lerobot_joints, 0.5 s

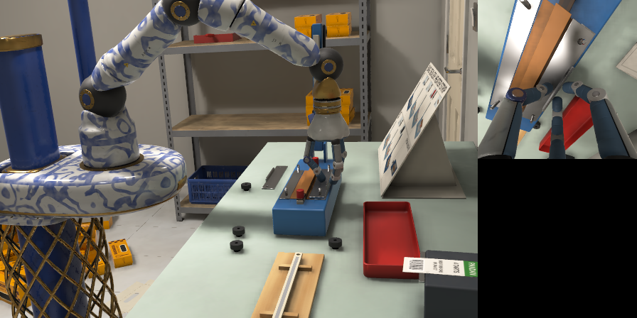R joints 18 48 28 82 -24 56 16, 604 0 955, 0 0 -100, 100 1 0, 19, tips 0 -17 147, 16 9 147, -15 9 147. Torso joints 593. Base. Camera 764 -1236 1367, -28 92 -28, 96 27 -7
{"j1.pos": 17.5, "j2.pos": 47.6, "j3.pos": 27.7, "j4.pos": 82.0, "j5.pos": -24.5, "j6.pos": 56.4, "j7.pos": 15.8, "grip.pos": 13, "thumb_x.pos": 0.0, "thumb_y.pos": -16.8, "thumb_z.pos": 146.5, "index_x.pos": 15.7, "index_y.pos": 9.2, "index_z.pos": 147.0, "middle_x.pos": -15.1, "middle_y.pos": 8.6, "middle_z.pos": 146.6, "t1.pos": 593.3, "forward.pos": 0.0, "left.pos": 0.0, "turn_left.pos": 0.0}

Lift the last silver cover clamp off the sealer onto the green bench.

{"j1.pos": 17.5, "j2.pos": 47.8, "j3.pos": 27.7, "j4.pos": 82.0, "j5.pos": -24.6, "j6.pos": 56.1, "j7.pos": 15.8, "grip.pos": 3, "thumb_x.pos": 0.0, "thumb_y.pos": -9.4, "thumb_z.pos": 146.4, "index_x.pos": 6.9, "index_y.pos": 4.6, "index_z.pos": 146.3, "middle_x.pos": -7.9, "middle_y.pos": 4.7, "middle_z.pos": 146.9, "t1.pos": 593.2, "forward.pos": 0.0, "left.pos": 0.2, "turn_left.pos": 0.0}
